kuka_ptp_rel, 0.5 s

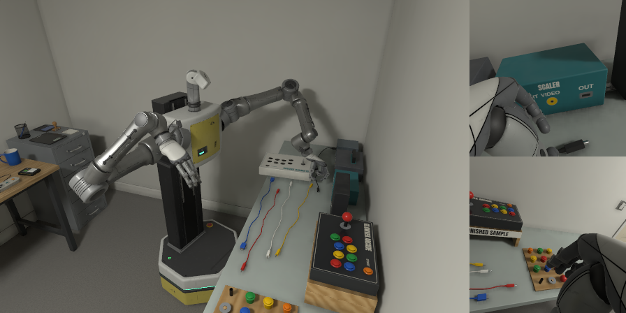R joints 4 84 49 131 -92 101 -121, 381 -381 333, 18 18 -97, 94 -33 12, 104, tips 9 -10 133, 25 112 135, 7 113 135, -11 113 131. L joints 92 77 -111 110 -136 38 -61, 627 317 46, 19 -35 -91, -87 -48 0, 9, tips 17 -32 122, 19 -69 123, 6 -47 80, -11 -43 71. Torso joints 641. Base. Camera 1081 -1024 904, -53 71 -47, 80 60 -1

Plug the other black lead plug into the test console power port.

L: PTP_REL {A1 -0.99, A2 -1.02, A3 0.19, A4 -1.13, A5 -0.63, A6 -1.09, A7 -0.24}
